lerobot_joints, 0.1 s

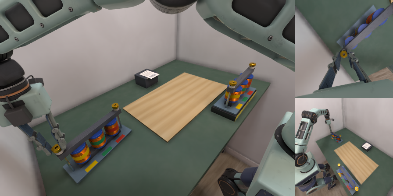R joints -36 55 12 53 -10 74 64, 524 431 955, -1 0 -100, -31 -95 0, 26. Torso joints 349. Base. Camera 130 384 1276, 64 -52 -57, -68 -73 -9
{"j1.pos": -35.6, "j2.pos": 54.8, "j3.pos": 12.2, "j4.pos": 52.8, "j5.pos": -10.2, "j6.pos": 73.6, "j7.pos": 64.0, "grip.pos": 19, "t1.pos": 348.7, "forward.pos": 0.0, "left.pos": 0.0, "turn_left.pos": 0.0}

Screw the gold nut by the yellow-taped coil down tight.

{"j1.pos": -36.5, "j2.pos": 54.3, "j3.pos": 10.1, "j4.pos": 53.5, "j5.pos": -8.4, "j6.pos": 72.6, "j7.pos": 78.2, "grip.pos": 29, "t1.pos": 348.8, "forward.pos": 0.0, "left.pos": -0.1, "turn_left.pos": 0.0}
